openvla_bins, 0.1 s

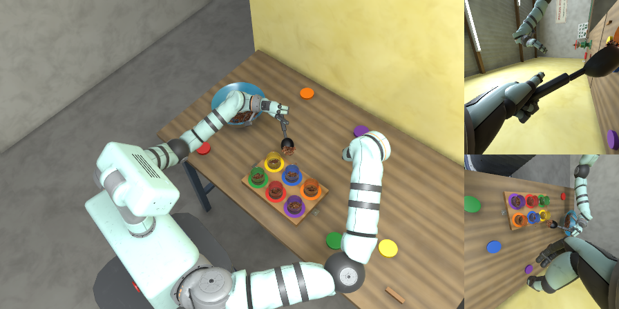R 373 15 1087, 69 17 70, -68 -17 71, 26, tips 13 20 104, 17 59 105, 4 59 105. L 215 -153 1377, 94 11 34, -33 -10 94, 0, tips 55 -80 66, 19 -34 51, 4 -35 46. Base. Camera 1292, -13 -54 -83

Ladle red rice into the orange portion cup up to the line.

128 128 128 128 128 128 82 128 128 128 128 128 128 128 128 128 145 144 116 131 135 139 0 128 128 128 128 128 128 128 128 128 128 128 128
